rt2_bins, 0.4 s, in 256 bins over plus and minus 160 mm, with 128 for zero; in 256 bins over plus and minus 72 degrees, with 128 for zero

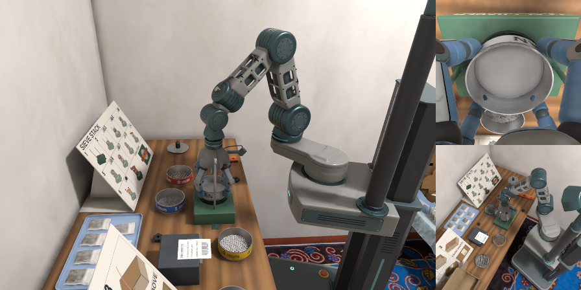R 437 93 894, 0 0 -100, 49 87 0, 96, tips 0 -57 157, 59 0 158, 0 59 158, -57 0 157. Base. Camera 264 956 1529, 16 -87 -47, -98 -19 2

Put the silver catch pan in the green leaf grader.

0 128 128 121 128 128 128 125 128 128 128 128 128 128 128 128 128 128 128 128 128 128 128
